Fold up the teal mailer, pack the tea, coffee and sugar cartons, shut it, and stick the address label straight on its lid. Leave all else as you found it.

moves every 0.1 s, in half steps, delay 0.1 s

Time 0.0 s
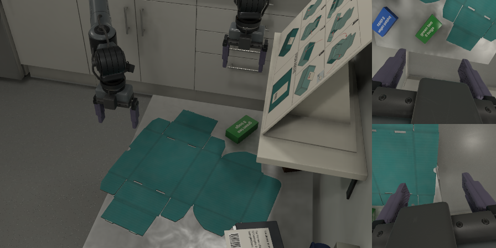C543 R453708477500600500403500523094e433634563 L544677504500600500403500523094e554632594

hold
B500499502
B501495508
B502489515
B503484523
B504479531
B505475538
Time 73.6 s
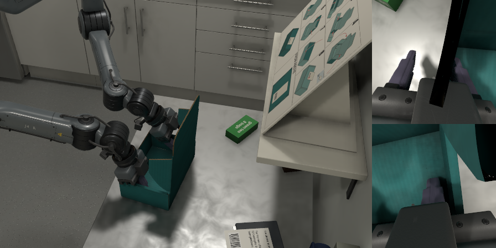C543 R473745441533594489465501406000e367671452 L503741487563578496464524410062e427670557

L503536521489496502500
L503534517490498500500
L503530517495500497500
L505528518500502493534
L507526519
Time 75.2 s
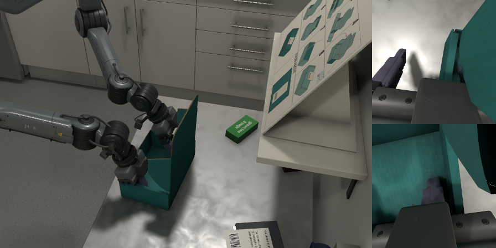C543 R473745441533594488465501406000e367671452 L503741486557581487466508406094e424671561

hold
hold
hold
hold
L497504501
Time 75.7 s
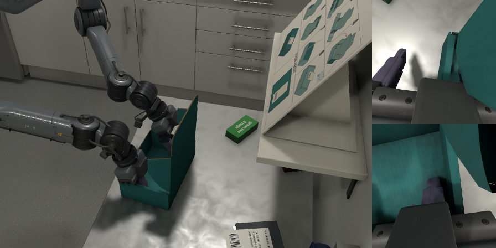C543 R473745441533594488465501406000e367671452 L503740486558580484465507406094e423671562

hold
hold
hold
R496508502 L479472510493500503500
R499482504 L459440518488500504500
R492426509 L447422529491500503500
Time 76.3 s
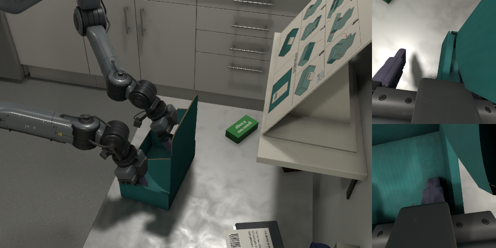C543 R473745441532594488465500406000e367671452 L501737486558580482465504406094e422671564

R476380503498500499540 L453416538
R446384480495504489540 L479438568498504499500e481490579
R420408458492508480540 L502464598499506497472e491484610
R398436443488510475540 L513474613501508496500
R388454427486512471540 L515474609498508496500
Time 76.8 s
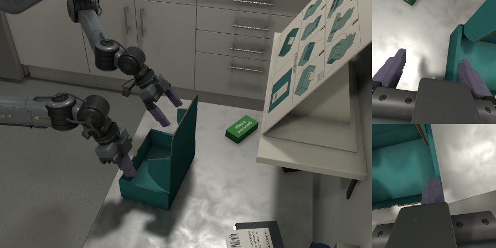C543 R462720438539591484462500408000e350668448 L493720502557579477463500407094e414668585

R385462417487512469540 L515476607498508496500
R393466423487510472537 L515476609499508497500
R435478454492506483500 L517474610499508497500
L515474602498508496500
L512484561499506497500
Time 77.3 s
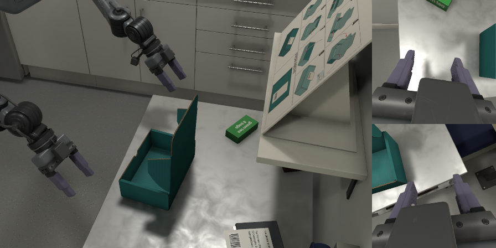C543 R434710419557577470454500411066e316647442 L497712533557577472456500410066e412653618

L505496518
hold
hold
hold
hold
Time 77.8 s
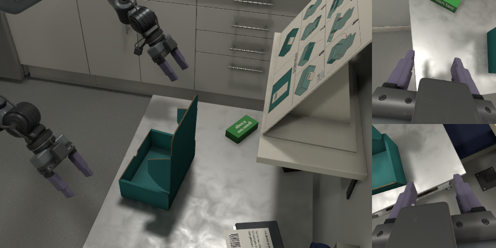C543 R435710419557577470453500412066e316647442 L499710541557577470453500412066e413647626

hold
L503502499
R499502502
hold
hold
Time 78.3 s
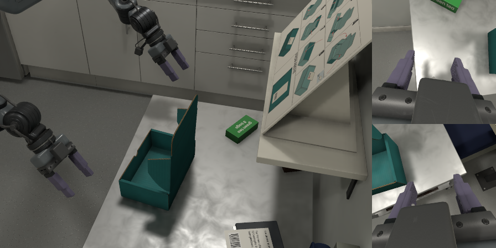C543 R435710419557577470453500412066e316647442 L499710541557577470453500412066e413647626

hold
B504501497
B515504490
B529508480
R509498497 B542511471
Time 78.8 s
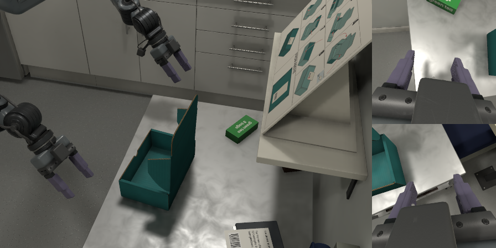C543 R436710418556577469451500413066e317647443 L503710538556577469452500413066e417647625

B550513465
B553513464
L498500499 B549512467
B540510472
B527507481
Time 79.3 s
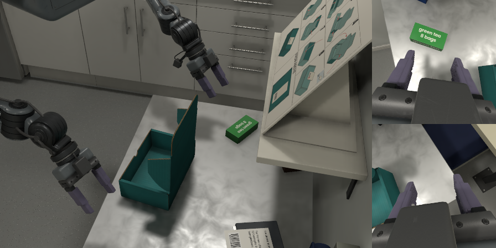C543 R451710405552576462441500420066e334647446 L533710515552576462441501419066e456647614

B512504491
hold
hold
hold
hold
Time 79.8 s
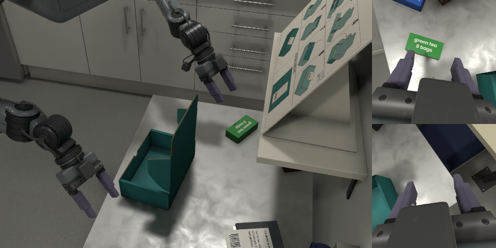C543 R452710403551577461439500421066e339647446 L536710511551577461439500421066e467647610

hold
hold
L507518493499468512500
L516536487498436525500
L513542477496426531500e487580380
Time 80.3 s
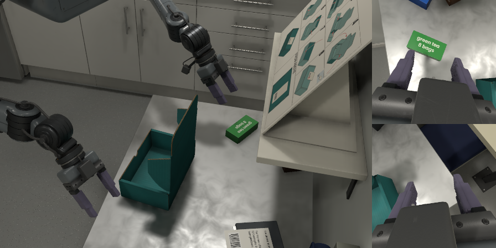C543 R453710404551577461439500421066e339647446 L538713511552580469453497412066e465651606

L513542480499424531500e528570384
L514542483499424531500e563558388
L512544482498426532500e588544395
L512544482498426532500e602528407
L515542481499424531500e599512425
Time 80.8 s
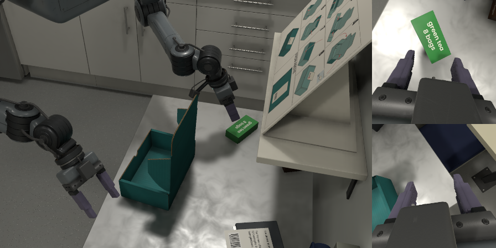C543 R452710403551577460439500421066e339647446 L542725505536593500524491403066e473668575

L520544482500426529500e568506425
L517542485499436526500e529506421
L505526486499462516500e508504450
Le501502484
hold
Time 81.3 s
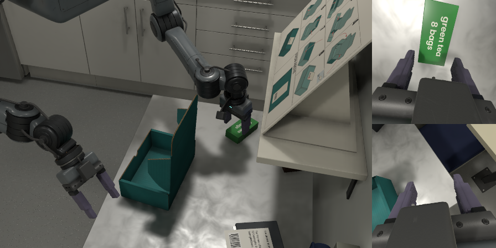C543 R452710403551577460439500421066e339647446 L545734501512598512571500429066e487670556

L501500503
hold
hold
hold
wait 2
L506500506499500502500
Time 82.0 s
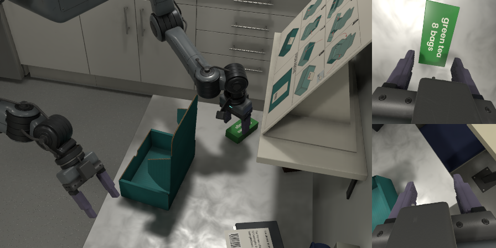C543 R452710403551577461439500421066e339647446 L545734501513598512571500429066e487670556

L513504513
L509520511
L502534501
L497540498
L500538500500500500497
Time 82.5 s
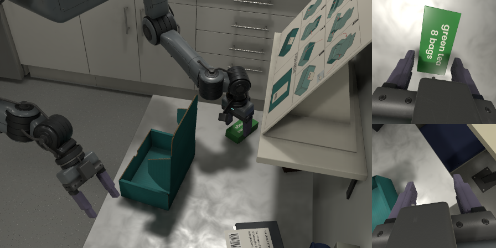C543 R452710403551577460439500421066e339647446 L546741503512599512571500429066e479671549

L501528503
L500516500
L498508499
hold
hold
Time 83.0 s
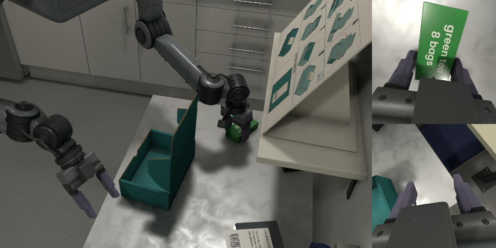C543 R452710403551577461439500421066e339647446 L546745503511599512571500429063e476671546

L500500500500500500497
hold
L500500500500500500497
hold
L501498498500500500497
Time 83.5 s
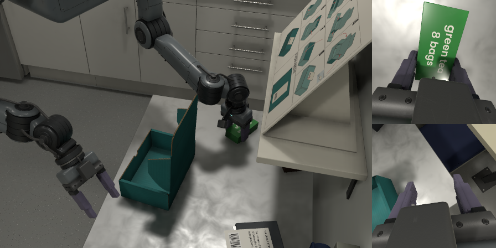C543 R452710403551577461439500421066e339647446 L546745503512599512571500429057e476671546

hold
L500500500500500500497
hold
hold
hold
L500486500
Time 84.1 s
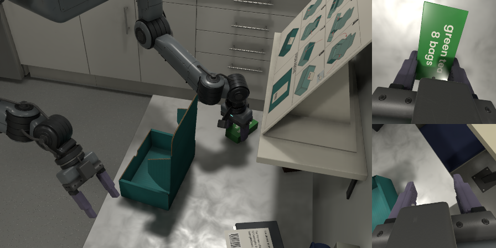C543 R452710403551577461439500421066e339647446 L546745503511599512571500429054e476671546

L498468503
L488446521501504498500
L467434538501514498500
L433452553500530500500
L406474557499544502500
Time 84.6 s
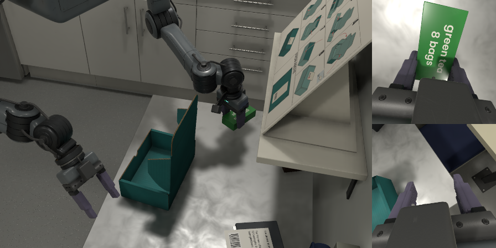C543 R453710403551577461439500421066e339647446 L541732509514598511565499424054e483670561

L388480548501548503500
L387478539500550500500
L392476538500550500500
L392478531500548500500
L410482512500540500500e544458571
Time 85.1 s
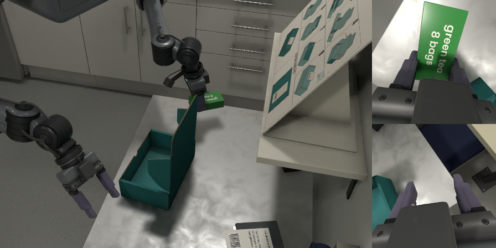C543 R452710403551577461439500421066e339647446 L511726521517599504523500403054e471662590

L427488490500532500500e601470544
L439490480500530500500e630474515
L440492474499528502500e634478484
L441494465501528503500e621486456
L443496456502528501500e600496442
